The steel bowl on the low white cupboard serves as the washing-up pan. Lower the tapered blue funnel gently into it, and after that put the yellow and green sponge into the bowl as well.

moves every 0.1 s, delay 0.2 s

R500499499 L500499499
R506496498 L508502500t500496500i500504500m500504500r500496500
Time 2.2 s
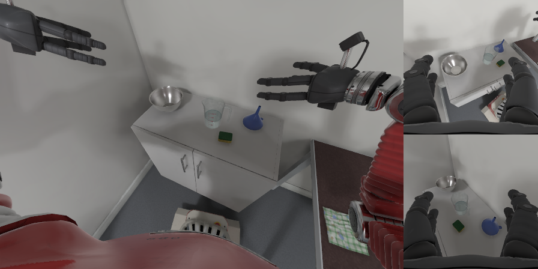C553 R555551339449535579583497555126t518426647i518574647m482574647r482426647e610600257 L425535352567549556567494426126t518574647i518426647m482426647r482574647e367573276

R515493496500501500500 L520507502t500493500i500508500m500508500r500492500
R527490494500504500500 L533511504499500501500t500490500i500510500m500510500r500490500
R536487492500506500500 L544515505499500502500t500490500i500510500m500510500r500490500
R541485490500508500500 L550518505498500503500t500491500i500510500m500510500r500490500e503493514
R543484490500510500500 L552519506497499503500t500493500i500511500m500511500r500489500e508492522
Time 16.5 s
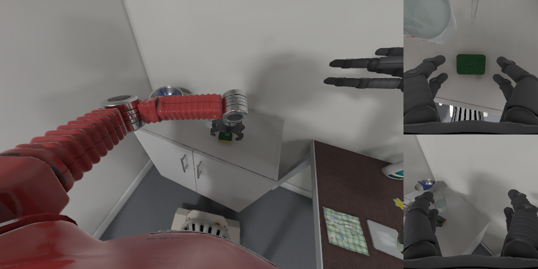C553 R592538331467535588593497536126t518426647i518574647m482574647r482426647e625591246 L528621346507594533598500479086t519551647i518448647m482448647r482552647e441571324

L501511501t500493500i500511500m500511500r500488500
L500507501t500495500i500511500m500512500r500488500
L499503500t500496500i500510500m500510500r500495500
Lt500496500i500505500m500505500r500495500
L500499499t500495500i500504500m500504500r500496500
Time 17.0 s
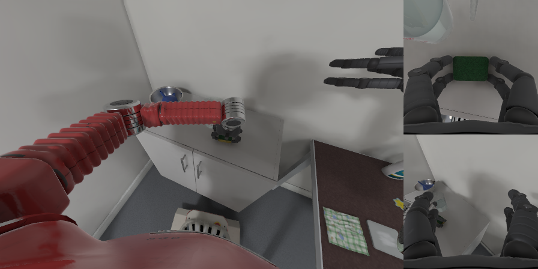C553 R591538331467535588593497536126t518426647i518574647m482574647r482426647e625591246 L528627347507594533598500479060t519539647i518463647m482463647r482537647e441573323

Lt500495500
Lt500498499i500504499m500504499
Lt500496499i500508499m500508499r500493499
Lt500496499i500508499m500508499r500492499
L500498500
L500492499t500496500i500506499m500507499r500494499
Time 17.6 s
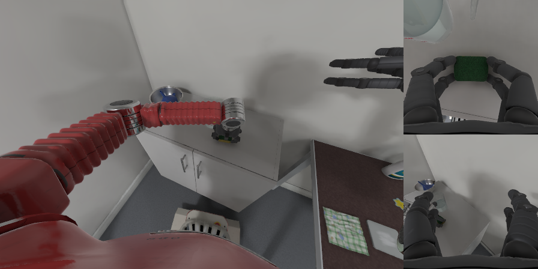C553 R591538331467535588593497536126t518426647i518574647m482574647r482426647e625591246 L528627347507594533598500479049t519534646i518469646m482468646r482534647e441574323

L499486497i500504499m500505499
L497479496m500504500r500497500
L494474496i500502500
L492475497i500501500m500502500
L492480498t500499500
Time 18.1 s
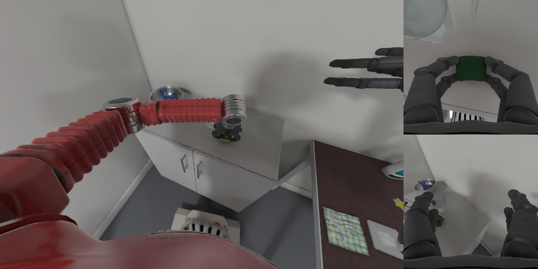C553 R591538331467535588593497536126t518426647i518574647m482574647r482426647e625591246 L527621345507594533598500479042t519531646i518473646m482471646r482531646e440570325

L495488499
L498495499
Li500501500r500498500
Lm500502500
hold
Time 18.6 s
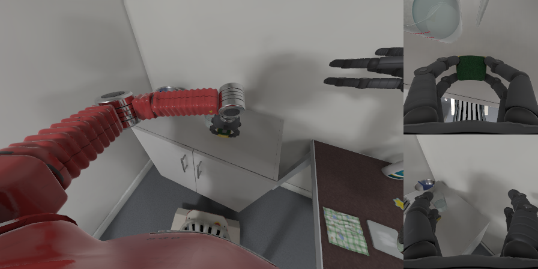C553 R591538331467535588593497536126t518426647i518574647m482574647r482426647e625591246 L524614345507594533598500479043t519531647i518472646m482471647r482531647e438568325

Li500501500
L496493499
L489482499501501501500
L480471502
L472463505501502501500
L467460511501503502500
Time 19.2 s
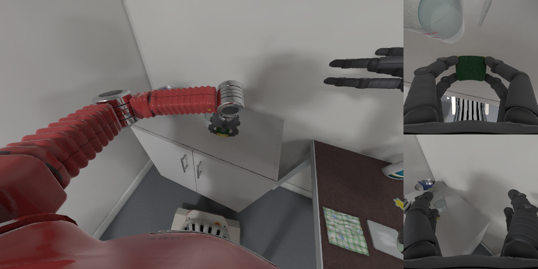C553 R591538331467535588593497536126t518426647i518574647m482574647r482426647e625591246 L521609345507594534598501478043t519531647i518472647m482470647r482532647e434565326

L464462518501504502500e470481501
L464467525501504502500
L465473531502504503500
L467478537502504503500
L469484542502504503500
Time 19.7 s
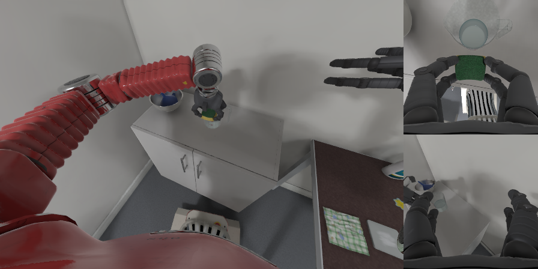C553 R591538331467535588593497536126t518426647i518574647m482574647r482426647e625590246 L503591354506593536596504472043t519531647i518472647m482470647r482532647e418554326

L471490544502503502500
L472494545502503502500
L472496546503504502500
L472498547503504502500
L472501546502504502500
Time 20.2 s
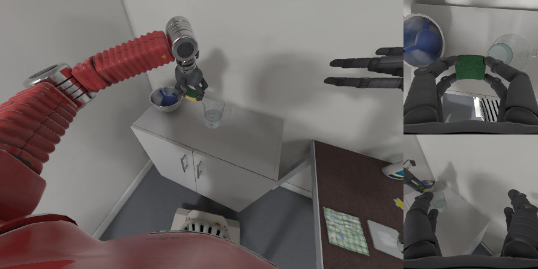C553 R591538331467535588593497536126t518426647i518574647m482574647r482426647e625590246 L487585378505592538593510466043t519531647i518472647m482470647r482532647e409549324

L471504546502504503500
L469507543503504503500
L465510540503503502500
L463513533502502501500
L460518527
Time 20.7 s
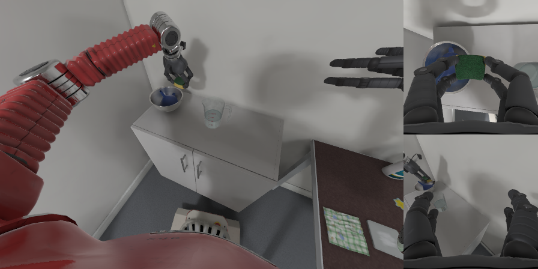C553 R591538331467535588593497536126t518426647i518574647m482574647r482426647e625590246 L470587403503591541590515459043t519531647i518472647m482470647r482532647e408548324

L466521519501501500500
L479521510
L490515503
L497506500
hold
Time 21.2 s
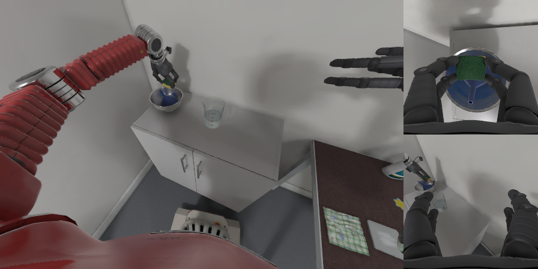C553 R592538331467535588593497536126t518426647i518574647m482574647r482426647e625590246 L454598414504591542589516457043t519531647i518472647m482470647r482532647e405552322

hold
hold
hold
L500504499
L500510500
L500515500
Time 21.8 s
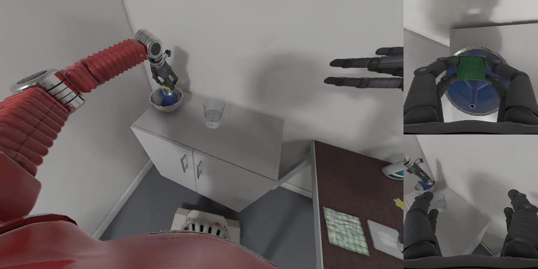C553 R591538331467535588593497536126t518426647i518574647m482574647r482426647e625590246 L454600414504591542589516458043t519531647i518472647m482470647r482532647e404552322

L500517500
L500516499
L500513499
L499511499
L499508500
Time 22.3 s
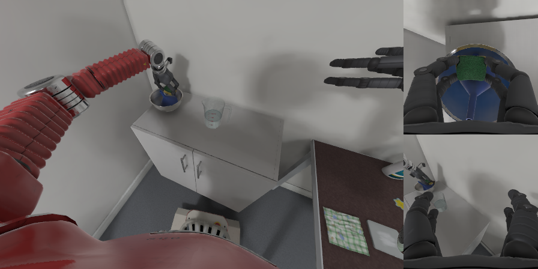C553 R591538331467535588593497536126t518426647i518574647m482574647r482426647e625590246 L454609414504591542589516457043t519531647i518472647m482470647r482532647e405556321

L499506499
L500504499
hold
hold
hold
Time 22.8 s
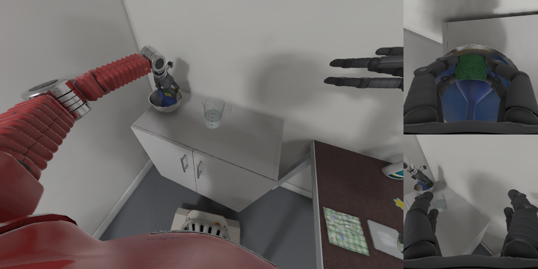C553 R591538331467535588593497536126t518426647i518574647m482574647r482426647e625590246 L454612414504591542589516458044t519531647i518471647m482470647r482532647e406557321

L499499499t500501500i500501500m500501500r500499500
Lt500505500i500495500m500496500r500503500
Lt500509500i500489500m500490500r500508500
Lt500509500i500488500m500489500r500509500
Lt500507500i500490500m500491500r500508500
hold
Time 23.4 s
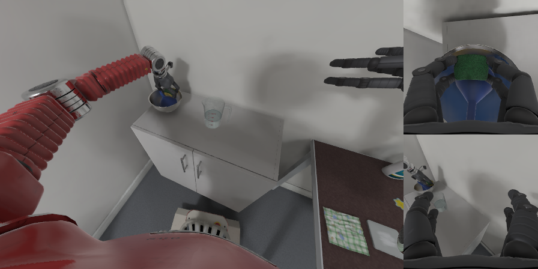C553 R591538331467535588593497536126t518426647i518574647m482574647r482426647e625590246 L454612414504591542589516458058t519538647i518464647m482464647r482536647e405557321

Li500499500m500498500r500502500
hold
L500494499
L500488499
L500480499t500499500
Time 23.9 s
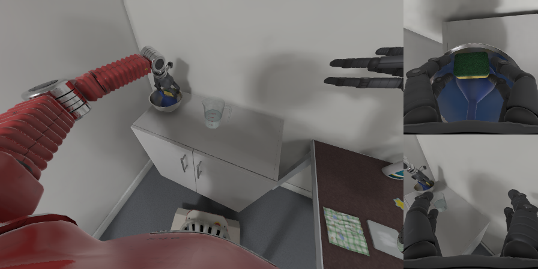C553 R591538331467535588593497536126t518426647i518574647m482574647r482426647e625590246 L454612414504591542589516458069t519542647i518458647m482458647r482542647e405557321

L500472499
L500463493
L500459484
L498459473
L497464462
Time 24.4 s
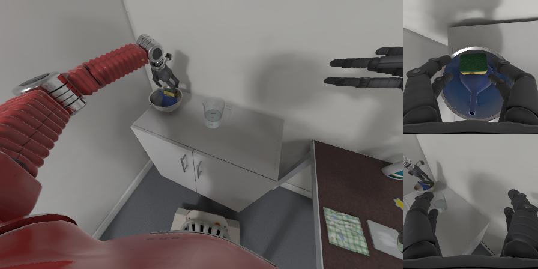C553 R591538331467535588593497536126t518426647i518574647m482574647r482426647e625590246 L454599412504590542589516458068t519542647i518458647m482458647r482542647e402551321

L497473461
L497481468
L498488478
hold
L500498498
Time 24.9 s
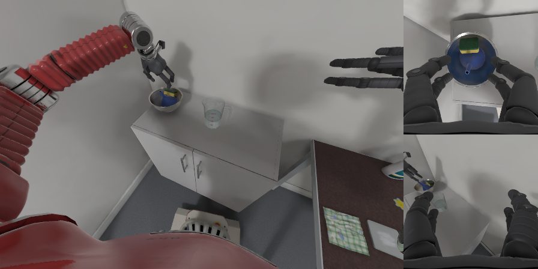C553 R591538331467535588593497536126t518426647i518574647m482574647r482426647e625590247 L453584395504590543589516458068t519542647i518458647m482458647r482542647e391547315

hold
hold
hold
hold
hold
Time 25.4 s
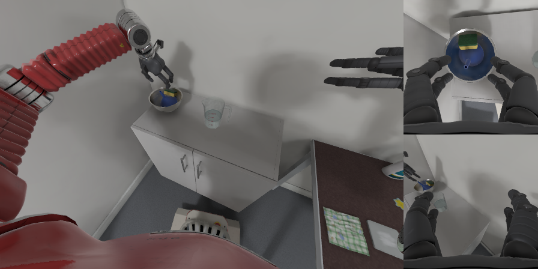C553 R591538331467535588593497536126t518426647i518574647m482574647r482426647e625590246 L453584394504591542589516458068t519542647i518458647m482458647r482542647e391546315

hold
hold
hold
hold
hold
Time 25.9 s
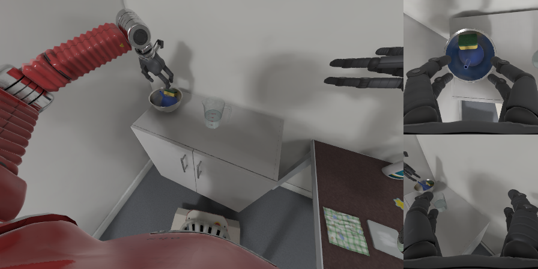C553 R591538331467535588593497536126t518426647i518574647m482574647r482426647e625590246 L453584394504591542589516458068t519542647i518458647m482458647r482542647e391546315

done
